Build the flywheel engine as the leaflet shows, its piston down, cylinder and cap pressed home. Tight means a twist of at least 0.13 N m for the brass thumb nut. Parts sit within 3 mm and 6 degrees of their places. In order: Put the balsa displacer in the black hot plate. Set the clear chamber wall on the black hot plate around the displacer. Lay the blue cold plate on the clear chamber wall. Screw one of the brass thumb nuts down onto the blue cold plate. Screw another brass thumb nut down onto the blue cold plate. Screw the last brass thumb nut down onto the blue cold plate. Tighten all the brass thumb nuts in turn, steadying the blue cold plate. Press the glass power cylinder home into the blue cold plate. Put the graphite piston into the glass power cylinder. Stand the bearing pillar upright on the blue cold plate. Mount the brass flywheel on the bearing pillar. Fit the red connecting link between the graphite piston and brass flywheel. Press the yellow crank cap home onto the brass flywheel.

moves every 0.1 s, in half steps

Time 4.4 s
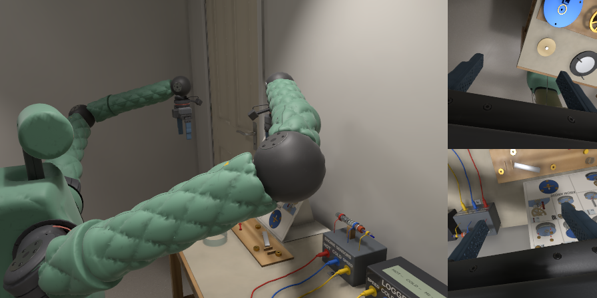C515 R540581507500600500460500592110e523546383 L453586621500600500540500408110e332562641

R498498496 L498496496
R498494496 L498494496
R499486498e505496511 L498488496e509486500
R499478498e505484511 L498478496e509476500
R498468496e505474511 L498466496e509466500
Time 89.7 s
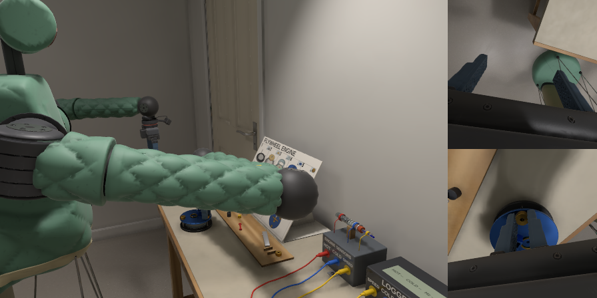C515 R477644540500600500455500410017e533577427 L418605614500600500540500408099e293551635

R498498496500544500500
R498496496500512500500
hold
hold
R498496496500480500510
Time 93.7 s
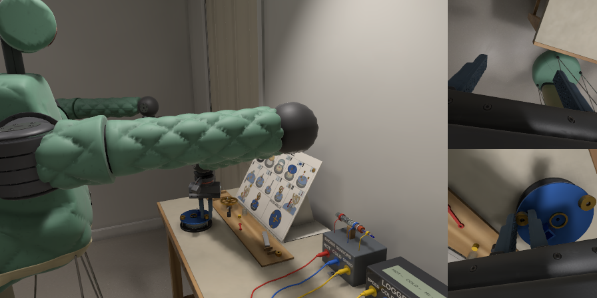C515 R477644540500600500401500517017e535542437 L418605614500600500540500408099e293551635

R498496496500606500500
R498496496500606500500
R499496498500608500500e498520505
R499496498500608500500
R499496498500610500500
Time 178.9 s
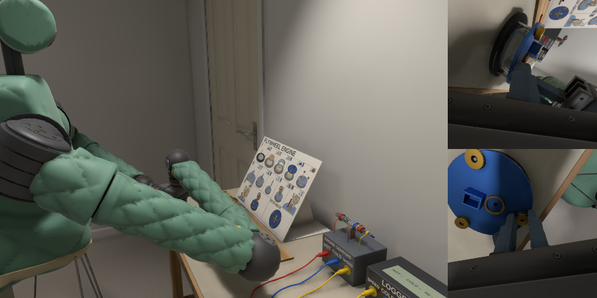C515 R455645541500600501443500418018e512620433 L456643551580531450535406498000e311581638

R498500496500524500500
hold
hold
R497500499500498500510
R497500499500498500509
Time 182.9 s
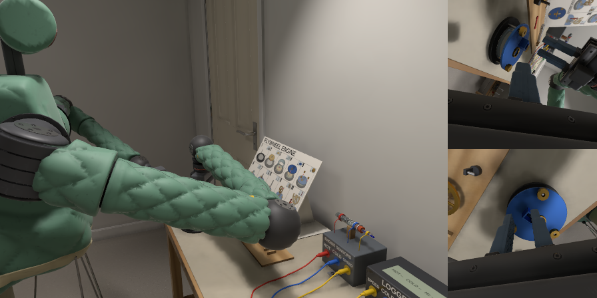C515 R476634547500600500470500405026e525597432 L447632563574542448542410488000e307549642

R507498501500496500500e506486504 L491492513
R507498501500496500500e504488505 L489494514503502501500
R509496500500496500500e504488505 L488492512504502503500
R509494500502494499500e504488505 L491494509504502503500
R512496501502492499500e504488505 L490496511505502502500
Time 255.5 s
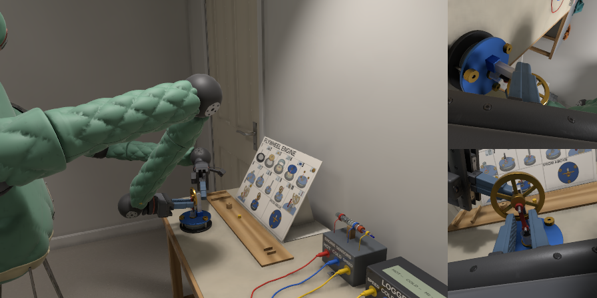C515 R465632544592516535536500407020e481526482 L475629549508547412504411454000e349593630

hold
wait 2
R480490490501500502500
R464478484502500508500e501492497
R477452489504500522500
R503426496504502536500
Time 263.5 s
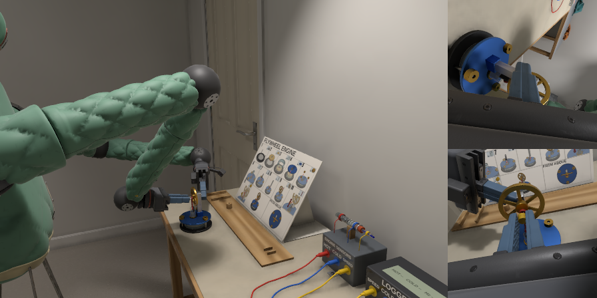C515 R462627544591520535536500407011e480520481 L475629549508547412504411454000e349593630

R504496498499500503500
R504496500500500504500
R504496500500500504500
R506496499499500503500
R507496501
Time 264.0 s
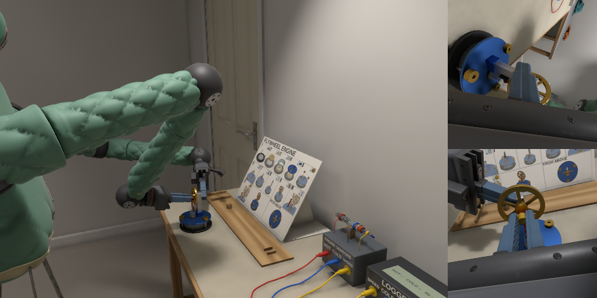C515 R463626544591523535536500407011e482519480 L475630549508547412504411454000e349593630

R507496501
hold
hold
hold
R501498497
R498498496e494504507
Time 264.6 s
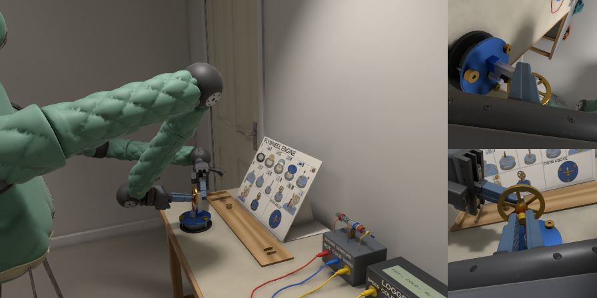C515 R463626545591524535536500407011e482518479 L475629549508547412504412454000e349593630

R496498495501500497500
R494498496
R496498495501500497500
hold
hold
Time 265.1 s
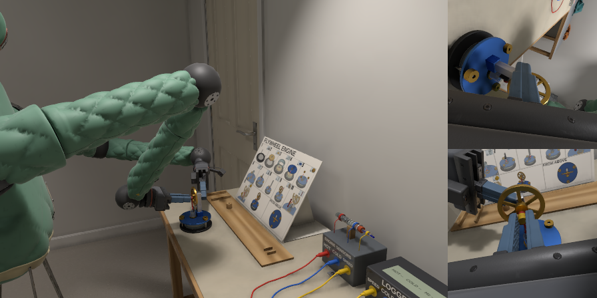C515 R463627544591522535536500407011e481519481 L475630549508547412504411454000e349593630

hold
R497496499500500500511
hold
hold
hold
hold
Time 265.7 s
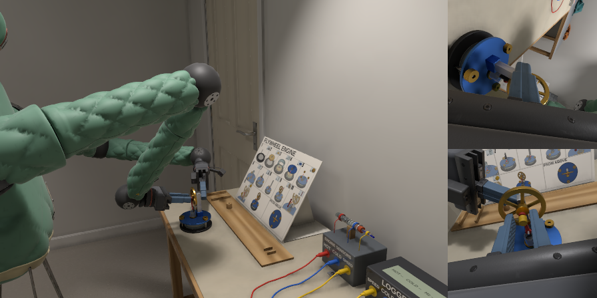C515 R463627544591522535536500407022e481518481 L475629549508547412504411454000e349593630

hold
R485498492
R474500488
R477506489
R487514491
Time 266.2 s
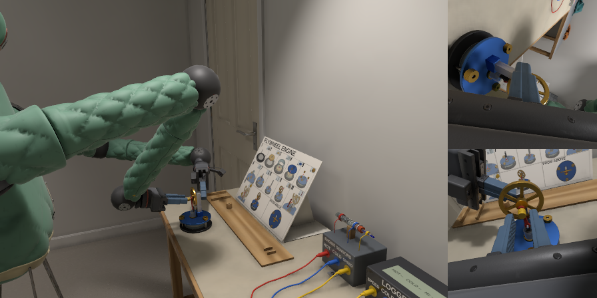C515 R459627543591522535536500407022e480520482 L475629549508547412504411454000e349593630

R493510494
hold
hold
hold
R498498496500500500477
hold
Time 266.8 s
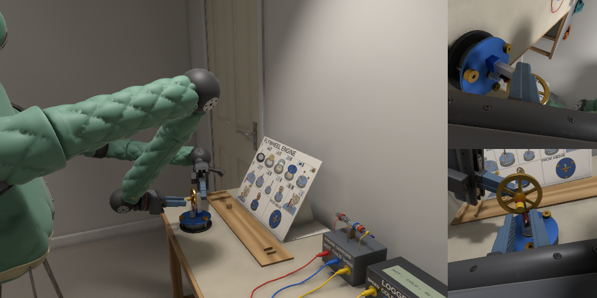C515 R458629542591522535536500407022e480522483 L475629549508547412504411454000e349593630

hold
hold
hold
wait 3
R506496499
R511496499
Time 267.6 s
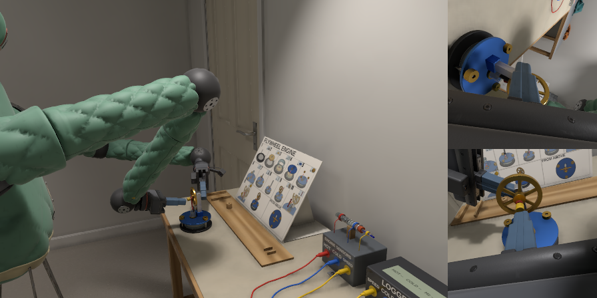C515 R459629543591522535536500407000e480522482 L475629549508547412504411454000e349593630

R509496500
R504496500
R504496500
R504498500e500500500
R507498501e500500500 L496496495
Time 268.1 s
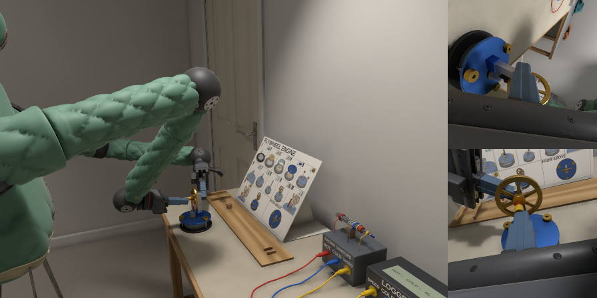C515 R461629543591522535536500407000e481521482 L475630549508547412504411454000e349594630

R507498501e502502499 L493496494
R510496502e502502499 L492498493
R514498502e505502496 L489498492
R517498503e503502496 L487500491
R520498504 L486500489501502502500
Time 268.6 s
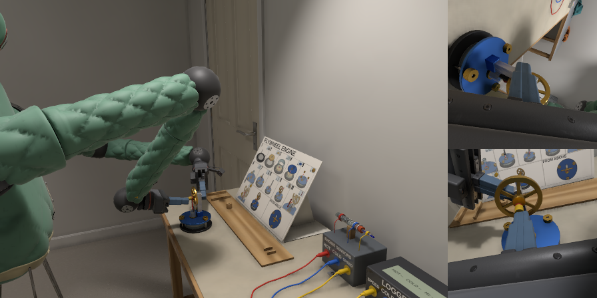C515 R461629544591522535536500407000e480521482 L475629549510547412504412453000e348593630

R523498507 L483500488
R526500508 L480500485
hold
hold
hold
R524498504501502502500 L482500486
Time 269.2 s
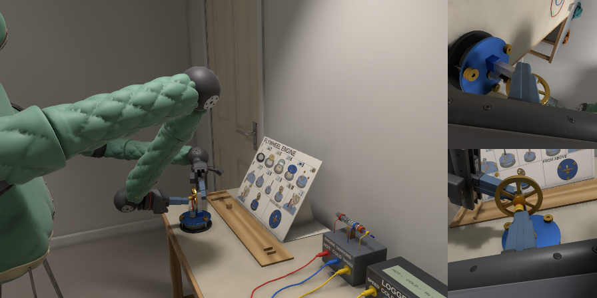C515 R461629544591522535536500407000e480521482 L475629549512548413505412453000e347593631

R519498502 L486500489
R513498500 L489500490
R509498500 L492500493
R506498499 L495498494
R504496498 L496498495
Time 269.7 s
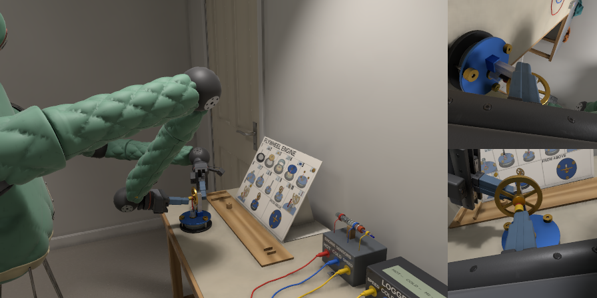C515 R461629543591522535536500407000e481521481 L475629549510547412505412453000e348593630

R501496497 L497498495
R499498498 L498498496
hold
R496496497 L499496498
hold
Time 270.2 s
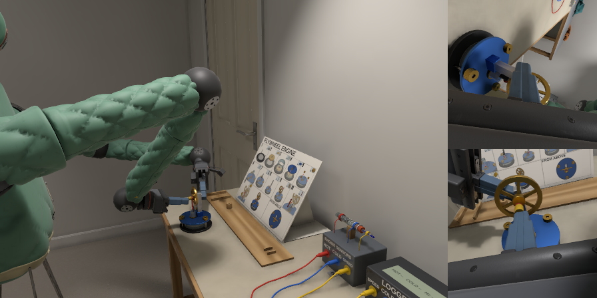C515 R461629543591522535535500406000e481521481 L475629549508547412505412453000e349593630

R496496495
hold
R496498495
hold
R494498496
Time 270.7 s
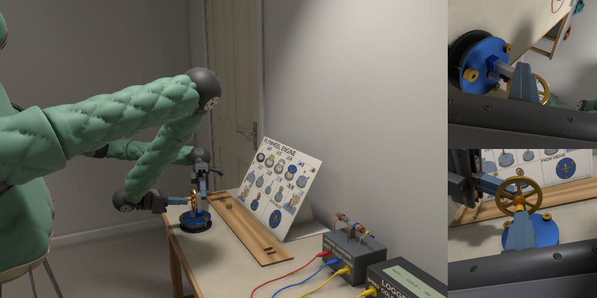C515 R460629543591522535535500406000e481521481 L475629549508547412504412453000e349593630

R491496495
R489498494
R491498495
hold
hold
R498498496500500500540
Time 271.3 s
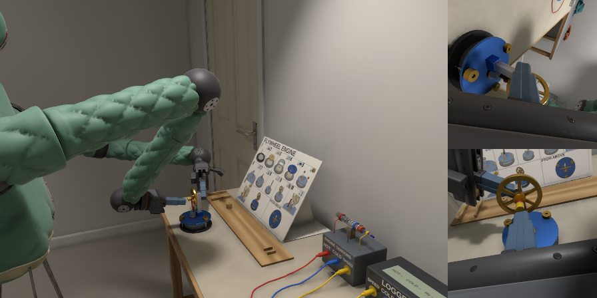C515 R459629542591522535535500406000e480522482 L475629549508547412504412453000e349593630

R498498496500500500540
R499496498502500499540
R499496498502500499540
R498498496500500500540
R498498496500500500540
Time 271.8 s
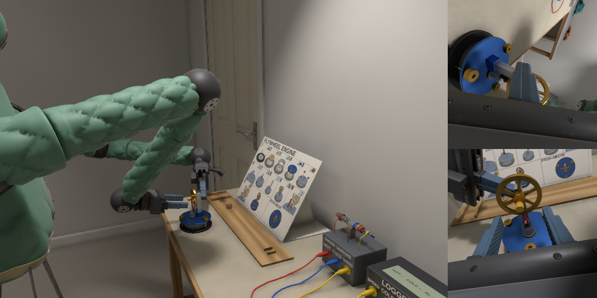C515 R459629542591522535535500406069e480522482 L475629549508547412504412453000e349593630

R499496498500500500529
hold
hold
hold
R512492501512500503500e510500489
R523484507524498509500e519498475
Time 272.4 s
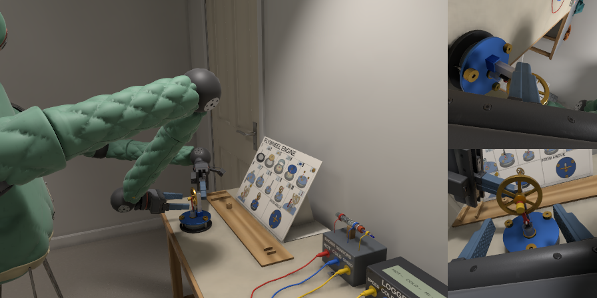C515 R460628543591522535535504407088e481522481 L475629549508547412504412453000e349594630

R528482507527498510500
R528484507524498509500
R525490506516498506500
R520494506507500501500
R511496504
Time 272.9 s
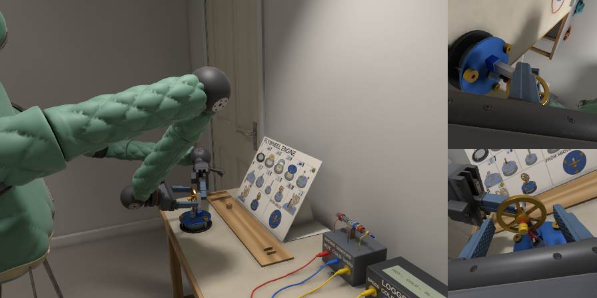C515 R467626545589521540536522409088e487521474 L475629549508547412505412453000e349593630

hold
hold
hold
R500498496500500500460
R498498496500500500460
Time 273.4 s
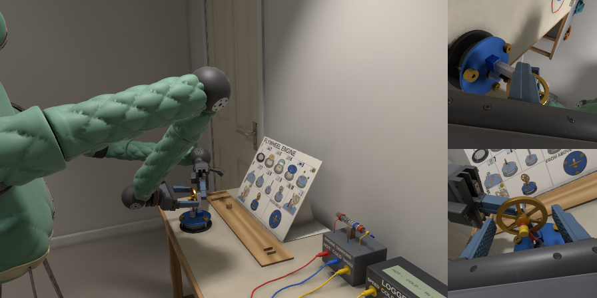C515 R467626546589521540536522409073e487521474 L475629549508547412504412453000e349593630

R499498498500500500460
R499496498500500500490
R498496496500500500490
R498496496500500500490
hold
hold
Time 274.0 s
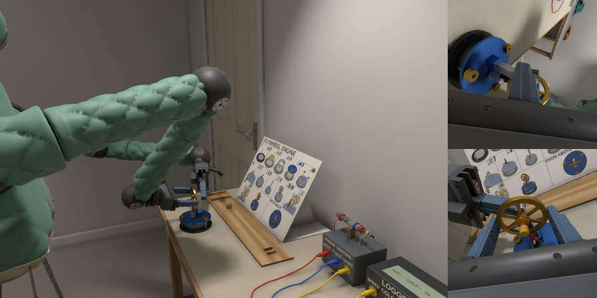C515 R467626546589521540536522409071e487521474 L475629549508547412504412453000e349593630

hold
hold
R499498498496500497500
R499498498492500497500
R497498499489500496500
R499496498489500496500e485494516
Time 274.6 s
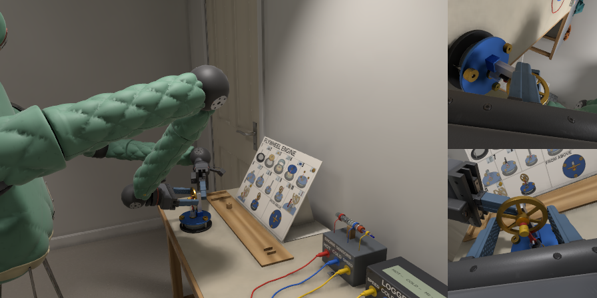C515 R467626546590522539536515408071e486520475 L475629549508547412504412453000e349593630

R498496496489502496500
R498498496489502496500
R498498496489500496500
R498496496489500496500
R499496498489500496500
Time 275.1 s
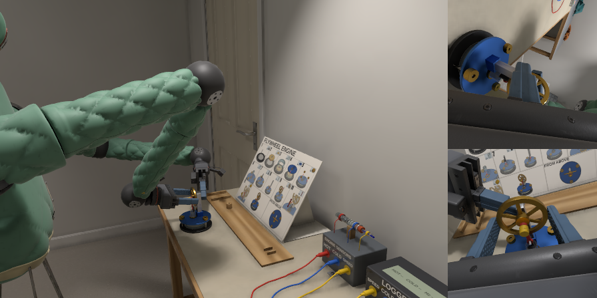C515 R467626546591522536536504407071e483517477 L475629549508547412504412453000e349593630

R499496498491500495500
R498496496494500496500
hold
hold
R499498498500500500517
hold
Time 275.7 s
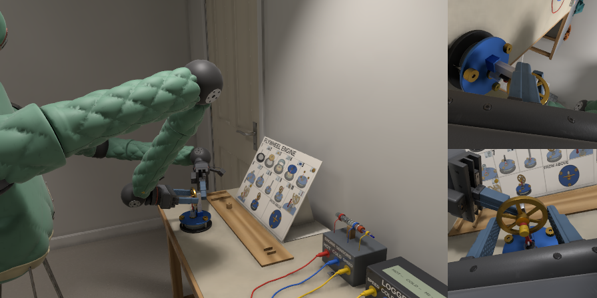C515 R467626546591522535536500407071e482516479 L475629549508547412504412453000e349593630

hold
hold
hold
R498496496
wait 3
R486494493502500499508 L503492512
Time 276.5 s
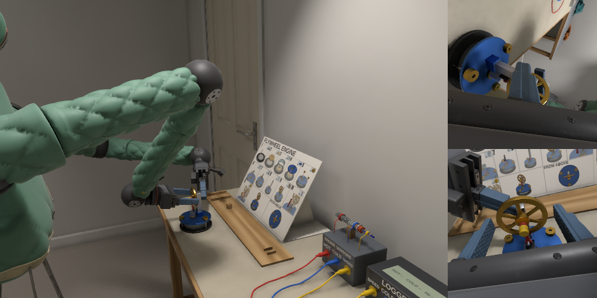C515 R467626545591522535536500407088e482516479 L475629549508547412504412453000e349593630

R470490488 L504486527
R459484484e492502511 L494472543
R453474480e488494512 L482458555
R441460477e489488510 L476448562
R435452475e487488510 L476448558
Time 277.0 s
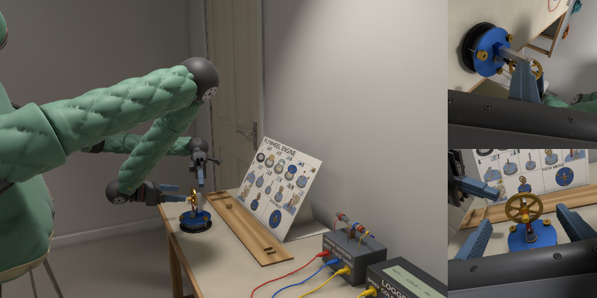C515 R454619541591522535536500407096e479515481 L472620563508547412504412453000e344588633

R442456474e487490510 L480454551
R453464480e489492510 L486464540
R474480488 L492480521500500500500
hold
hold
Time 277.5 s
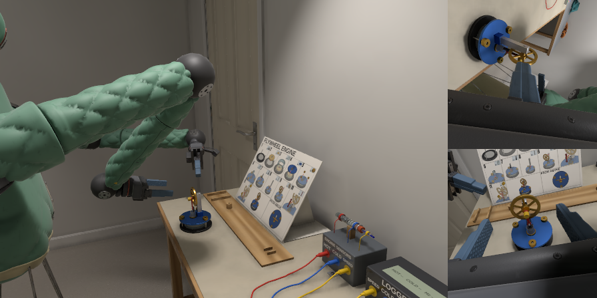C515 R446613538591522535536500407096e477512483 L469614571508547412504412453000e340583634

hold
R498496496 L499496498500500500540
L499496498500500500540
L498496496500500500540
L498496496500500500539
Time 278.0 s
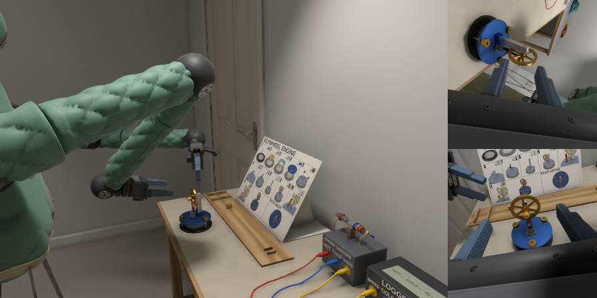C515 R446613538591522535536500407096e477512483 L469614571508547412505412454050e340583634

hold
L499498498
hold
hold
hold
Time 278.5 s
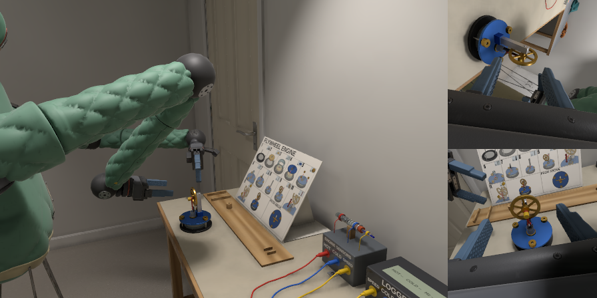C515 R446613538591522535536500407096e477512483 L470614571508547412505412454060e340584634

hold
hold
hold
hold
hold
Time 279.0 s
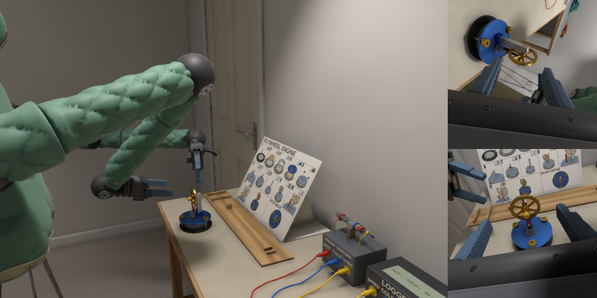C515 R446613538591522535536500407096e477512483 L469614571508547412505412454060e340584634

done
